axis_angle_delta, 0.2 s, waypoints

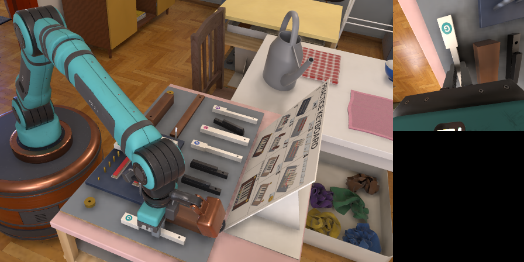R 899 -323 29, 0 0 -100, -13 99 0, 11. Camera 1153 -713 731, -32 70 -64, 88 47 8

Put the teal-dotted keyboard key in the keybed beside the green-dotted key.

position: -1.3 1.2 4.1; rotation: -0.75 -0.65 0.14 0.1; gripper: 0.0
